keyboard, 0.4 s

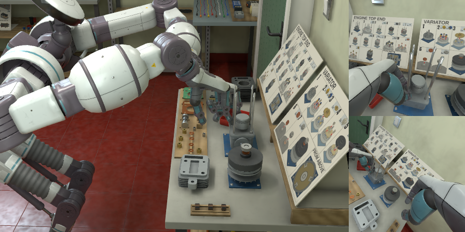R 92 609 1064, 0 100 0, 96 0 29, 8, tips 21 38 153, 23 79 154, 9 54 93. L 205 797 1396, 22 83 -52, -92 0 -38, 0, tips 22 -45 153, 24 -72 155, 9 -56 78. Base. Camera 896, -1 49 87, 100 1 0

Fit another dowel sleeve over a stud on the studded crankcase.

R> x1 L> d1 f6
